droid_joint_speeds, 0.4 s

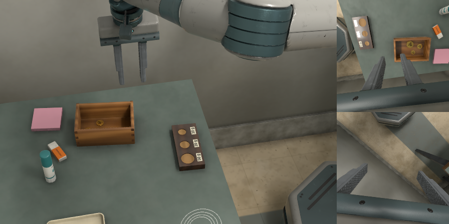R joints 95 6 -85 99 -84 95 -87, 515 86 219, 0 0 -100, 0 100 0, 128. L joints -26 111 13 91 110 -77 -29, 501 632 205, -1 -1 -100, 57 82 -2, 39. Torso joints 691. Camera -227 1238 1057, 49 -49 -72, -70 -71 1

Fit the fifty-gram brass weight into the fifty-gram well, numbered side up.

[0.00, 0.00, 0.00, 0.00, 0.00, 0.00, 0.00, 0.00, -0.84, 0.13, 0.29, -0.51, 0.20, 0.38, -0.83, 0.69, 0.000]
